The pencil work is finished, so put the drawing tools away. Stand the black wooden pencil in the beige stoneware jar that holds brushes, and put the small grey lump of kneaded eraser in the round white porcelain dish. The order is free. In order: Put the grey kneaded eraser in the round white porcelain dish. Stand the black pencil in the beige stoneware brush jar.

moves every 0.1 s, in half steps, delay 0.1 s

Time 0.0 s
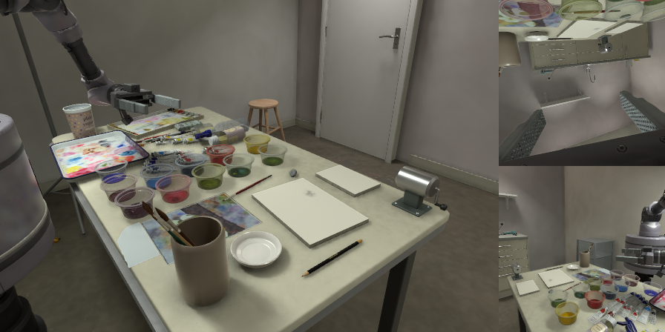C525 R437548459585507448551511585110e371474455

hold
R500498500502502502500
R500496502506506504500
R502498500513514507500
R510500497521522512492
R521506494529526516500
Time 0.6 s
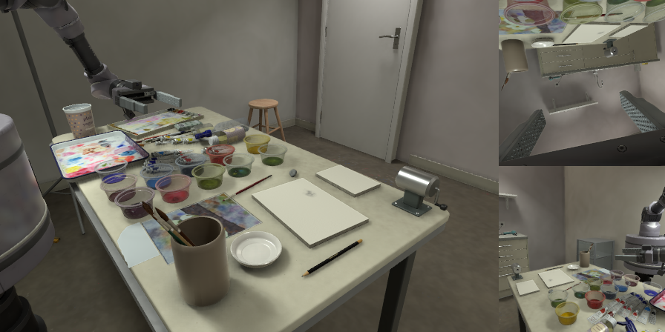C525 R437547459581515443557508582102e372472454

R527512490535528519490
R535514491537530519500
R543518492539528517490
R549520492539528515500
R551522490541528516490
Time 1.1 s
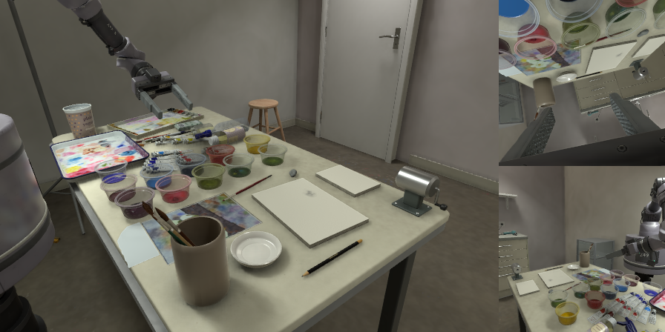C525 R447551457558547434577494564082e383465449

R555524491541526514500
R561526491541526512490
R565528493543526510500
R567530494544526508490
R567530494544526508500
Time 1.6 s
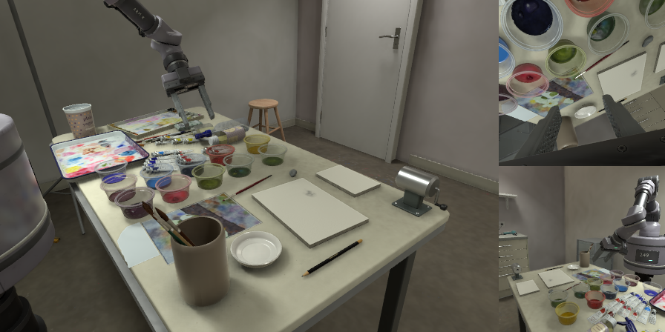C525 R463558455535577446592484536053e399462439

R569530494544526506492
R571532496544526502500
R571534496544526502500
R572536498544526500500
R572536498544526498500
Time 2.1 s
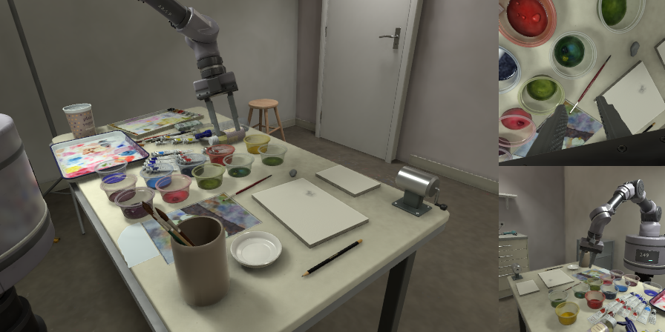C525 R483567453521594474598479503044e414464427

R570536498542526498500
R570536498543528496500
R570536502543528494500
R566538502543528494500
R562540503541530493500
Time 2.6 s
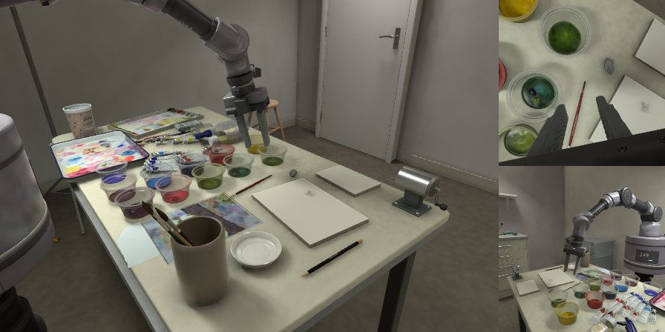C525 R502577453521597507593482469044e426471415

R562540505541532491500
R558540507539532491500
R552540506539532489500
R547542508537530489500
R541544510533528491500
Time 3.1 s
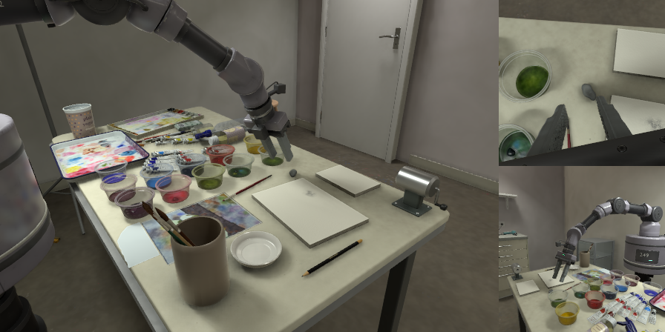C525 R519587454535588532577493437044e433483407

R531542511523522492500
R519536512512512495500
R507524511506504499500
hold
hold
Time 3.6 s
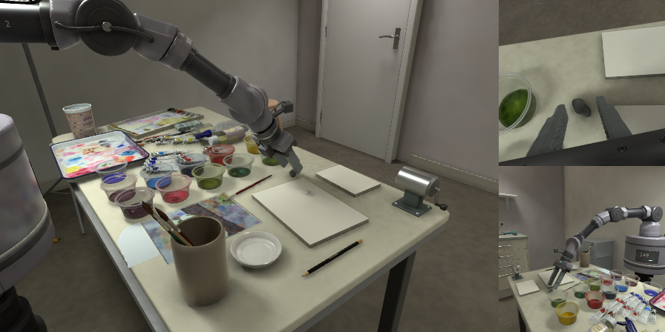C525 R525595456543581539567500426044e434496404

R498502502
hold
hold
R500500502
R502504504
R504508504
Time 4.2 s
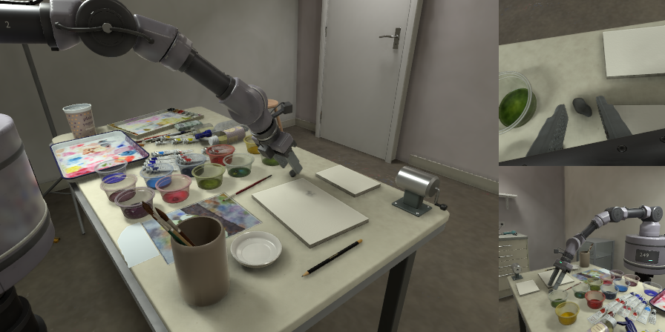C525 R525596456543581540567500426044e434496405

R504508504
R504508504500500498500
R504508504
R506506504
R506508504
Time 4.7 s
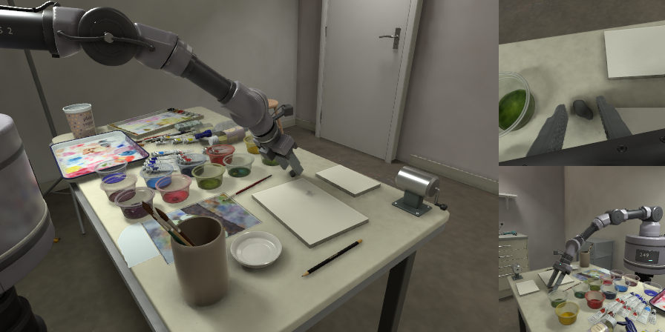C525 R526598458544581540567500426044e434501405

R506508504
R504508504
R504508504
R504508502
R502512502
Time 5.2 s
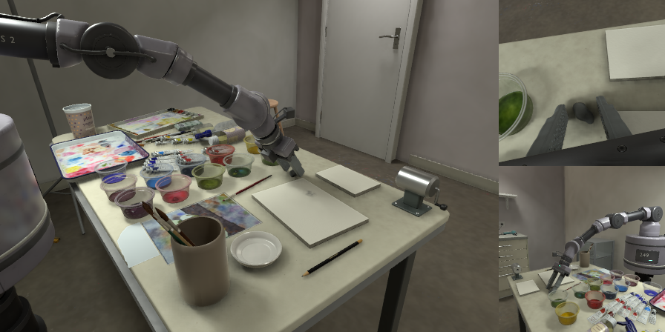C525 R527600459544581540567500426044e433507405

R502510500
R500500500
hold
hold
hold
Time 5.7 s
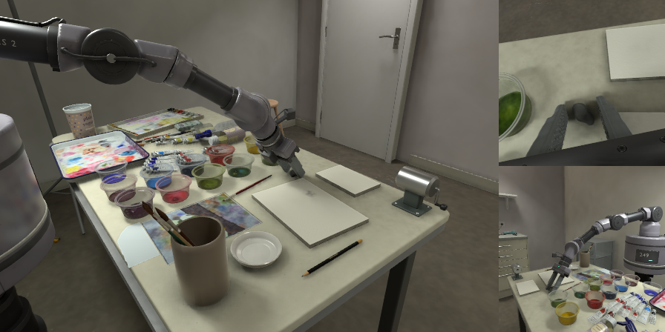C525 R527601459544581540567500426044e432508405

hold
hold
R500500500500500500485
R500498500500500500470
hold
hold
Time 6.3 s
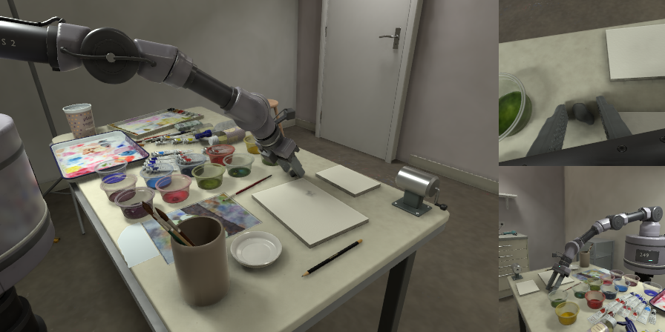C525 R527600459544581540567500426032e433508405

hold
hold
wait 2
R500494500
R498486498
R494476496
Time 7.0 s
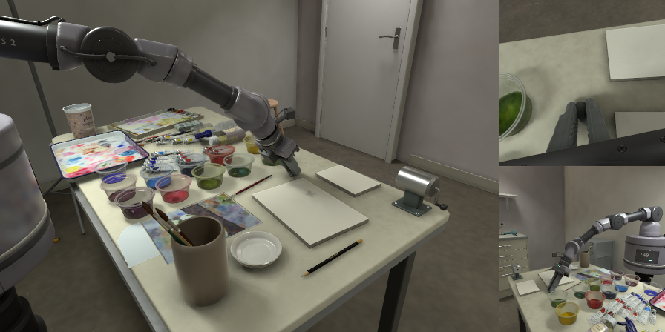C525 R527600459544581540567500426014e433507405

R491470491
R491470493
R494476496
R496488498
R498496498
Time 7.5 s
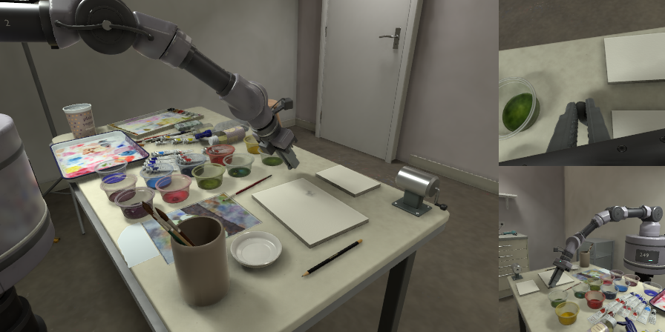C525 R526593457544580540567500426014e434494405

hold
R500500500
R500500500
R497494494498500502500
R491488483498502504500
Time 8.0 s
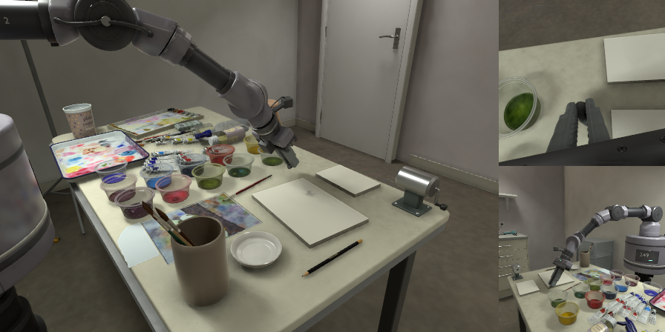C525 R525592457544581539567500426014e434493405

R485482461496502506500
R481480440493504507500
R475480420493504509500
R468482405493504511500
R467486397491504511500
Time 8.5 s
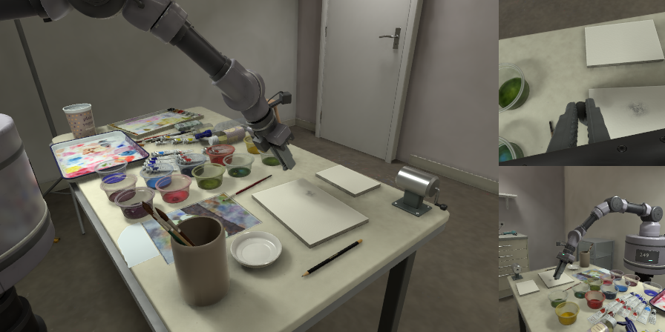C525 R520587439539586534565500424014e435477398

R467490395491502509500
R467494395493502509500
R467496393493504509500
R467500393493504509500
R467504395493504509500
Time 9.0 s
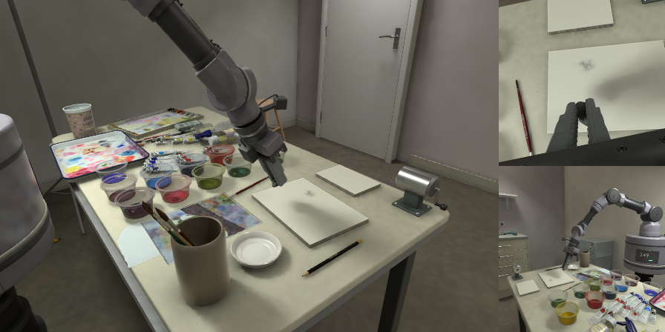C525 R511585410534590527562500422014e435465384

R469508395493504509500
R467512395491504509500
R469520395491504511500
R470528401491504511500
R475538418491504509500
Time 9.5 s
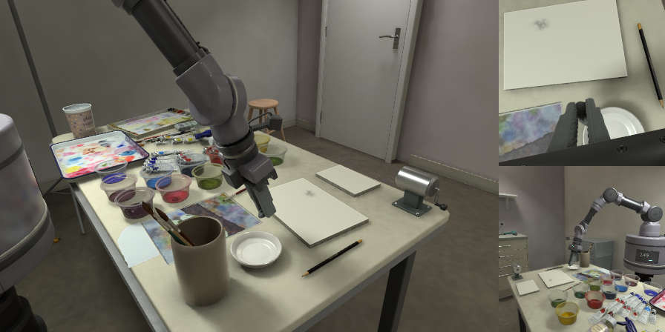C525 R504588385528594521560501420014e434462373

R481542438491504509500
R487540461493502507500
R494532479
R497524490498502502500
R498514496498502502514
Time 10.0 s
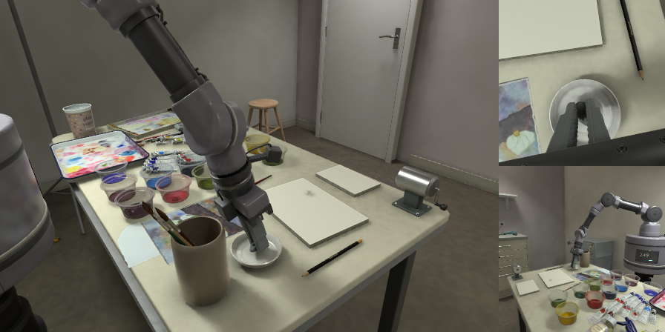C525 R500598373522596516558500418014e437469366

R498508500498500500500
hold
R500500500
hold
hold
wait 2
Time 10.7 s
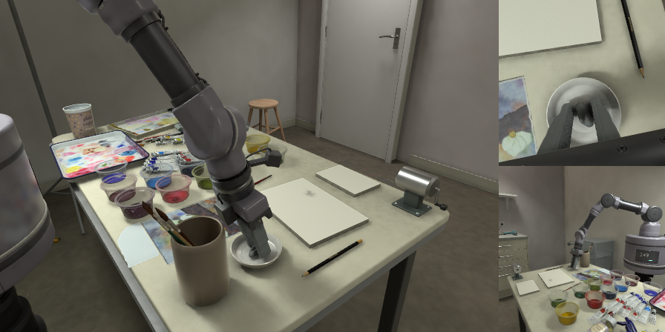C525 R500599373522596515558500418028e437470366

R500486498
R503470492
R520454480504500496500
R541446465507500491500
R562464451509500489500
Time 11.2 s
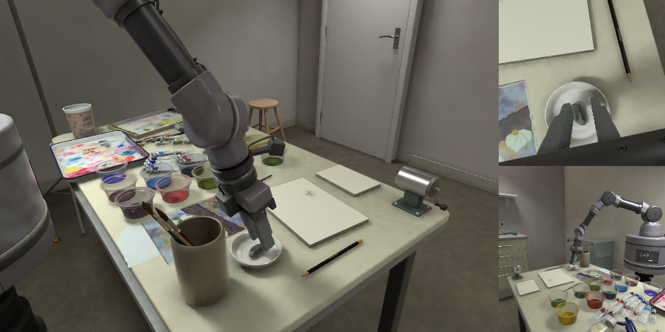C525 R503591370525595517558500418028e435466364

R579488446511500487500
R580520455511500485500
R569542470509500485500
R543542488505502488500
R522532498502502494500
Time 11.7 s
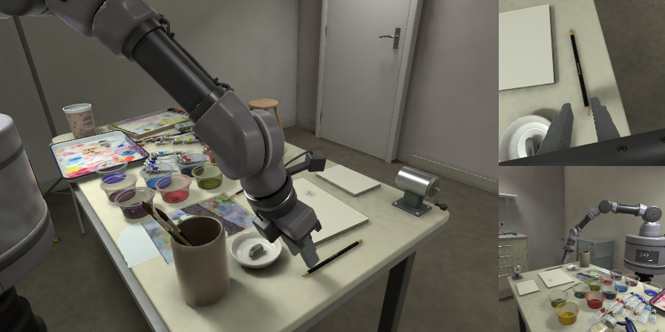C525 R521594358535590526558501419028e437480354

R510518503
hold
R500502500500500498500
hold
hold
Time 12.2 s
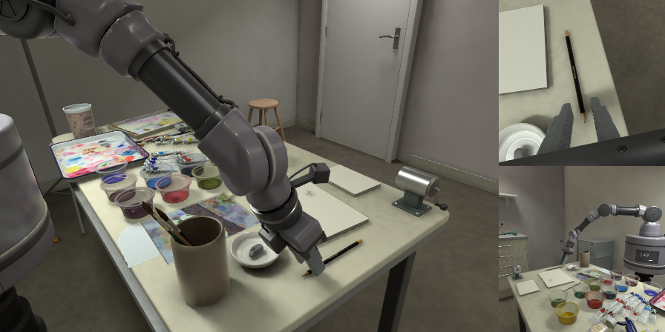C525 R523597359537589526558500418028e438486354

R504508504500500498495
R507518509
R509520509
R507516507
R504508502
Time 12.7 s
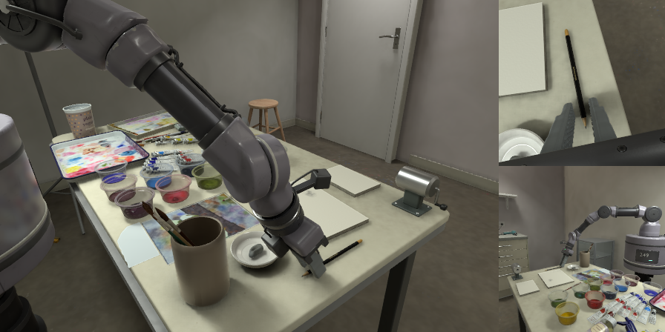C525 R525600360537589527558500418023e438489355

hold
hold
R500500500500502500477
hold
hold
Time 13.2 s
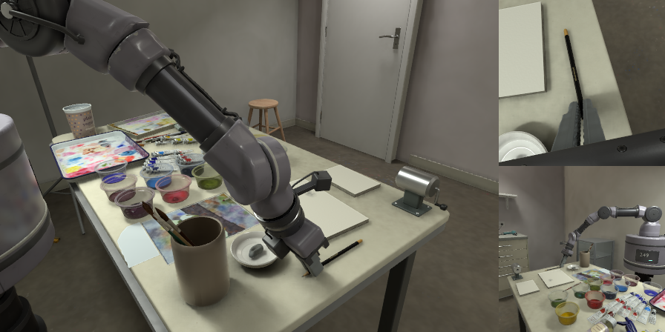C525 R525601360538589526557500418007e438491355

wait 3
R498488500498498502500
R496472498496498504500
R491452493487496509500
R485432489479494516500
R477418484472492522500
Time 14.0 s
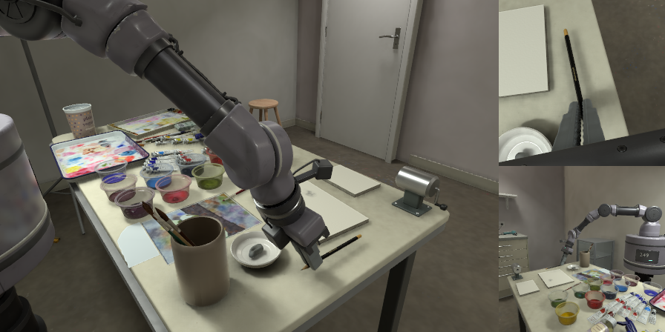C525 R524593359533592521559497419006e438481357

R470410479468490525500
R460406475466490527500
R454408474465490529500
R446410475465492529500
R442410475463492529500
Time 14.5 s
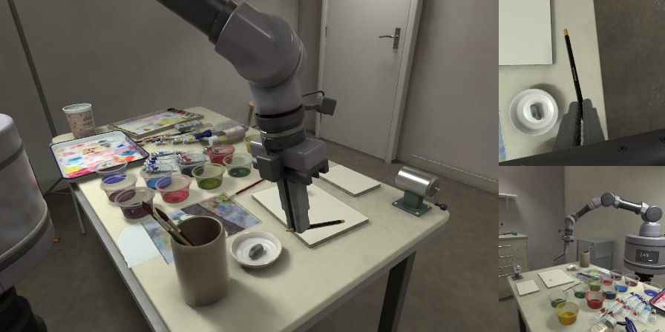C525 R514568353511599495568488428006e435463365

R438412475463490531500
R432416478461490531500
R429420480461490531500
R427422482459490533500
R429430484459490535500
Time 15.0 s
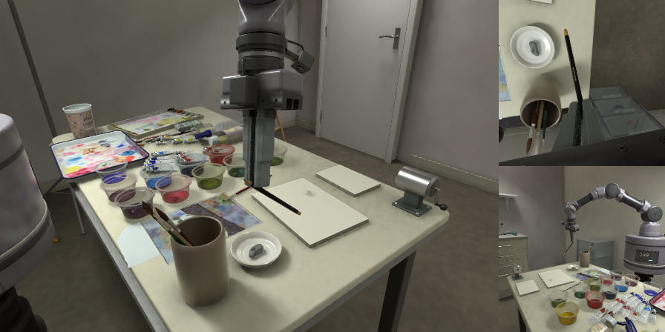C525 R498547348491593465577484438006e430453372

R435440488459488535500
R442452495457488532500
R448462500459490531500
R446480495468494523500
R445494487479496516500
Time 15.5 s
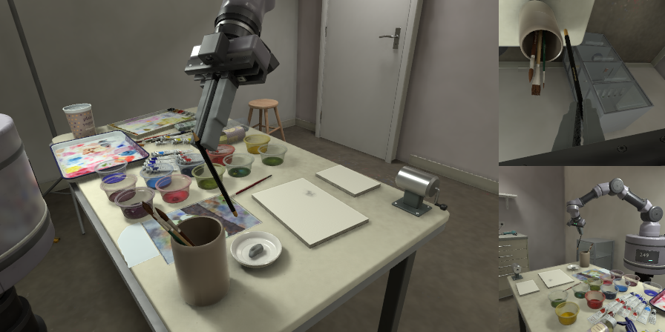C525 R481532345474569433587488453006e428450382

R457508488
R474518494498500504500
R490514497
hold
hold
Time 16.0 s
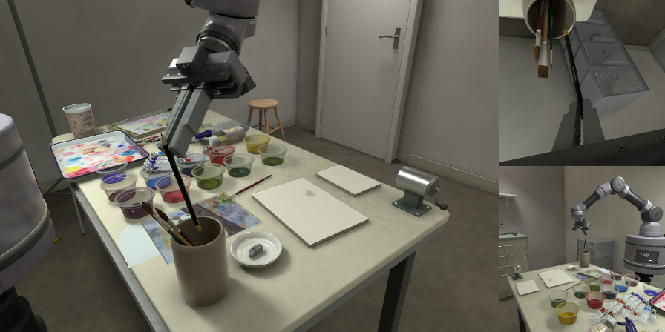C525 R472534343470560426589490456006e427448383

hold
R502512500
R504528500
R504548502
R506564504
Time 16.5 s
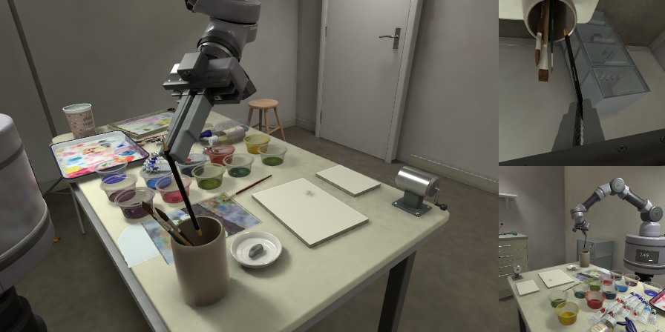C525 R472537343470560426589490456006e428450384

R508570505
R508572503
R508572503500500498500
R506568504
R506556504
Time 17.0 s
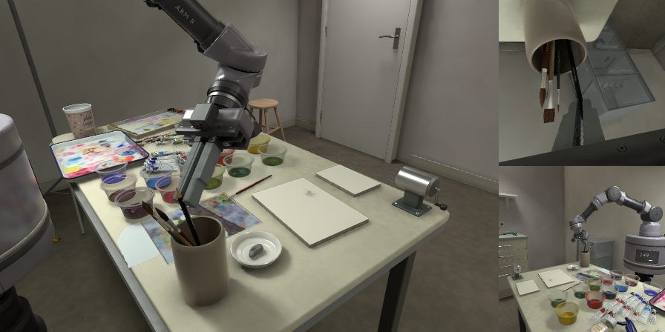C525 R474558344469560426589490455006e435467385

R504542502
R502526502
R502516500502500500513
hold
R500502500
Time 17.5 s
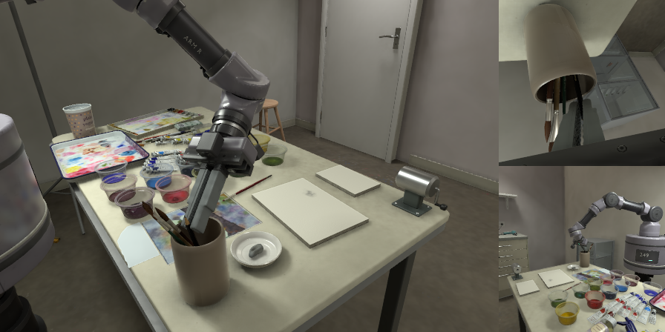C525 R475566344469560426589490455006e437473385

hold
hold
hold
hold
hold
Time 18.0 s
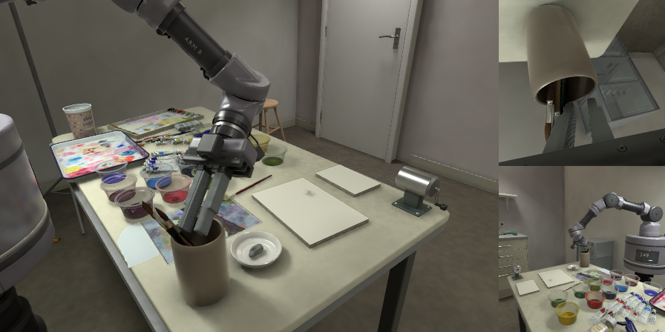C525 R475566344470560426589490455019e437472385

R503492506
R507480515
R512466527
R515452537
R516444544
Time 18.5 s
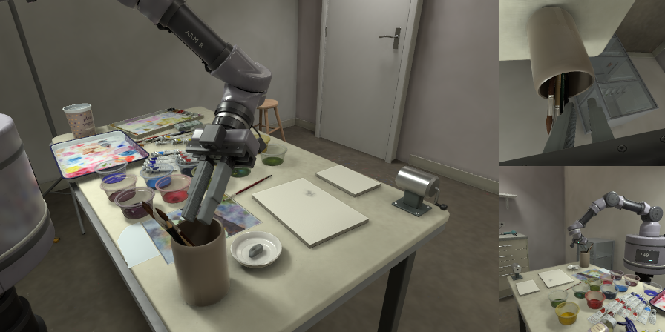C525 R477561349470560426589490455019e436470388

R518440546498500500526
R518442544
R517448540500500500540
R512462529500500500539
R506476519
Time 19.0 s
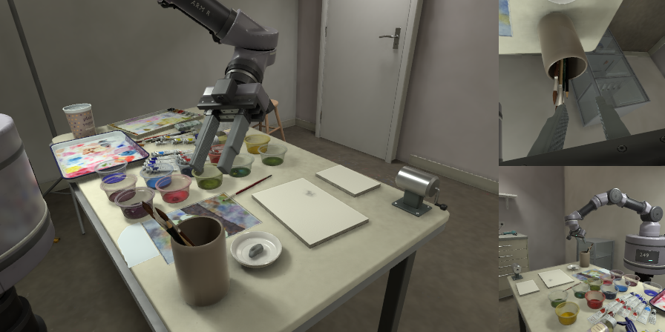C525 R482545361471561426589489456064e433467393

hold
R502498502
hold
hold
hold
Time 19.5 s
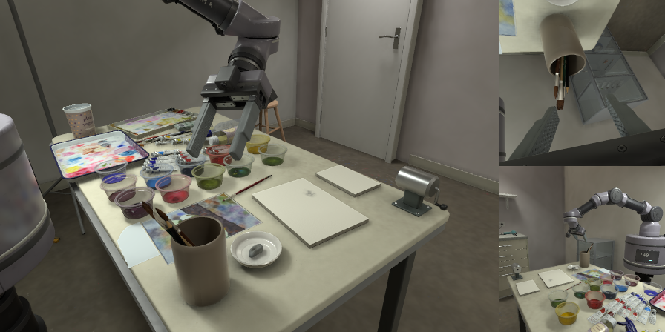C525 R482543362470560426589489456070e433467394

hold
hold
hold
hold
hold
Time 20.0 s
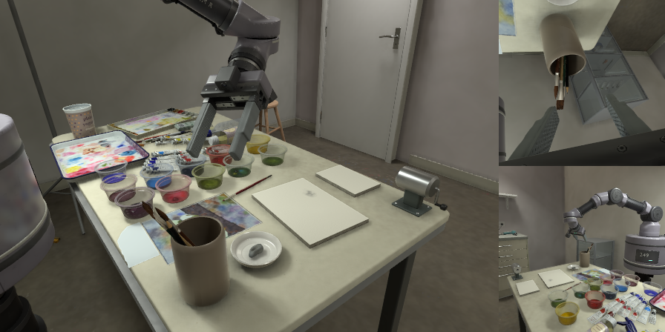C525 R482543362470560426589489456070e433467394

hold
